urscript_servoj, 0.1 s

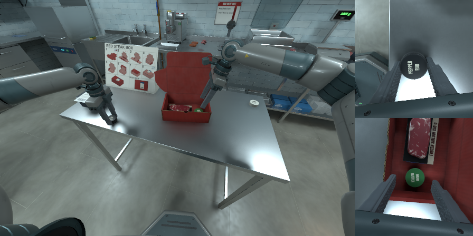R joints 98 32 -90 91 -76 79 -29, 660 -91 104, 3 29 -96, 100 -4 2, 74. L joints 96 63 -97 106 92 -87 -48, 568 403 19, 0 -1 -100, 100 0 0, 52. Torso joints 660. Base. Head 4 45. Camera 138 8 487, 71 5 -71, 8 -100 0
servoj([1.7059, 0.5579, -1.5684, 1.5853, -1.3311, 1.3752, -0.5063]) # right
rq_move(108) # right
servoj([1.6721, 1.0993, -1.6895, 1.8448, 1.6071, -1.5228, -0.8309]) # left
rq_move(152) # left
set_torso([0.660])
set_base([0.000, 0.000, 0.0000])
set_head([0.0753, 0.7807])

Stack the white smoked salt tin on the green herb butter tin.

servoj([1.7579, 0.6865, -1.5947, 1.7256, -1.3460, 1.3969, -0.4059]) # right
servoj([1.7502, 1.0765, -1.6546, 1.8630, 1.6737, -1.6099, -0.7875]) # left
rq_move(171) # left
set_base([0.000, 0.000, 0.0001])
